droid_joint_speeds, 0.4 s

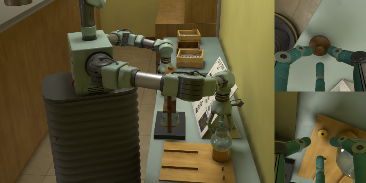R joints 92 46 -106 90 -116 90 -41, 536 -293 101, 0 -1 -100, -53 -85 1, 43, tips 0 -29 146, 25 15 146, -26 15 146. L joints 69 54 -79 101 -136 103 58, 483 320 63, 0 0 -100, 71 71 0, 34, tips 0 25 146, 21 -13 146, -22 -13 147. Torso joints 325. Base. Camera -118 -1537 933, 20 88 -42, 97 -24 -4

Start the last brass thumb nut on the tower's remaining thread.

[-0.13, -0.05, -0.05, -0.10, 0.01, -0.17, -0.40, 0.70, 0.000, 0.000, 0.000, 0.000, 0.000, 0.000, 0.000, 0.000, 0.000, 0.00, 0.00, 0.00, 0.00, 0.00, 0.00, 0.00, 0.76, 0.000, 0.000, 0.000, 0.000, 0.000, 0.000, 0.000, 0.000, 0.000, 0.000, 0.000, 0.000, 0.000]
